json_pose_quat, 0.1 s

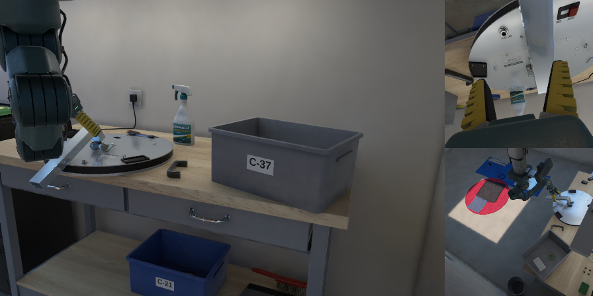R 319 181 141, 55 -1 -84, 0 100 -1, 92. Base. Camera -540 -649 398, 90 35 -26, 37 -93 3
{"arm": {"position": [0.319, 0.181, 0.141], "rotation": [0.287, 0.000, 0.958, -0.003], "gripper": 0.092}, "base": [0.000, 0.000, 0.000]}

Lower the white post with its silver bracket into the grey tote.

{"arm": {"position": [0.319, 0.219, 0.138], "rotation": [0.317, 0.001, 0.948, -0.001]}}
